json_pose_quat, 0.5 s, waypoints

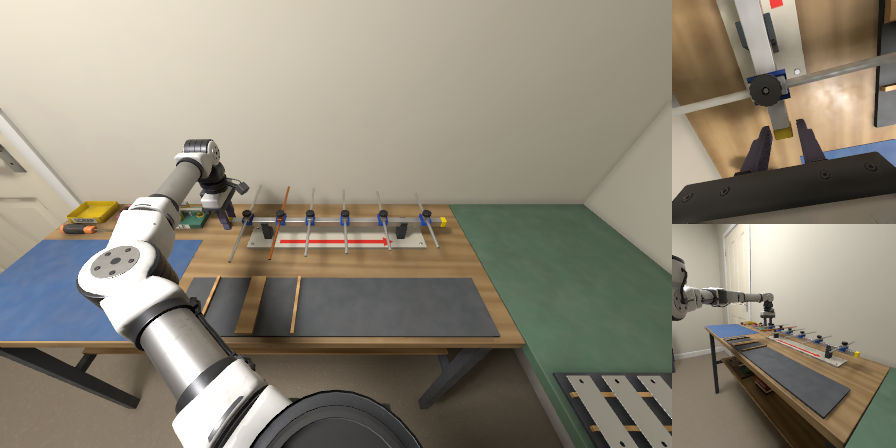R 817 329 874, 1 -1 -100, -100 0 -1, 35. Base. Head 0 42. Camera 254 0 1367, 74 0 -67, 0 -100 0
{"arm": {"position": [0.817, 0.329, 0.874], "rotation": [0.000, 0.706, -0.708, 0.005], "gripper": 0.035}, "base": [0.000, 0.000, 0.000], "head": [0.002, 0.731]}

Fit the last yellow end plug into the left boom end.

{"arm": {"position": [0.817, 0.329, 0.912]}}
